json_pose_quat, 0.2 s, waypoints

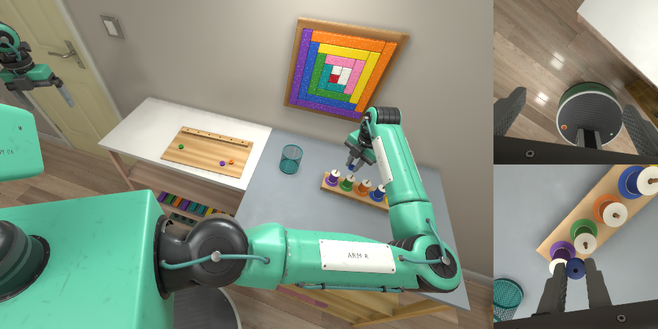R 348 -734 142, 1 0 -100, -93 -35 -1, 21. L 637 237 296, 0 0 -100, 0 -100 0, 110. Base. Camera -77 -271 753, 62 -13 -77, -17 -98 2
{"right": {"position": [0.348, -0.734, 0.142], "rotation": [0.005, -0.823, 0.568, -0.004], "gripper": 0.021}, "left": {"position": [0.637, 0.237, 0.296], "rotation": [0.000, -1.000, 0.000, 0.001], "gripper": 0.110}, "base": [0.000, 0.000, 0.000]}

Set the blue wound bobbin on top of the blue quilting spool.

{"right": {"position": [0.317, -0.781, 0.142], "rotation": [-0.001, -0.805, 0.593, -0.005], "gripper": 0.017}}
